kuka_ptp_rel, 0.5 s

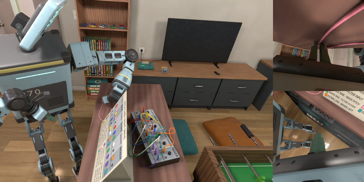R joints 99 31 -78 131 -86 69 -9, 288 9 185, -16 50 -85, 95 30 0, 0. L joints 52 89 -81 135 88 -95 42, 68 402 16, -75 9 -66, -11 -99 -1, 8. Torso joints 470. Base. Camera 1005 -9 781, -68 48 -55, 54 84 7

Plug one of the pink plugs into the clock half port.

R: GRIP(0.3)
L: PTP_REL {A1 2.56, A2 8.66, A3 3.44, A4 2.35, A5 1.30, A6 -0.58, A7 -7.47}
L: GRIP(0.0)
